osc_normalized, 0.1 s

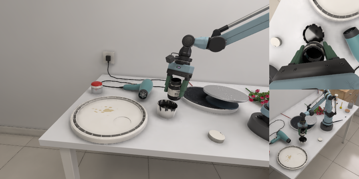R 341 202 853, -3 21 -98, 99 10 0, 61. Camera 64 701 1085, 67 -63 -40, -66 -75 6

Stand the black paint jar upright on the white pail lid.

[-0.004, 0.021, -0.009, 0.079, 0.000, -0.028, -0.08]
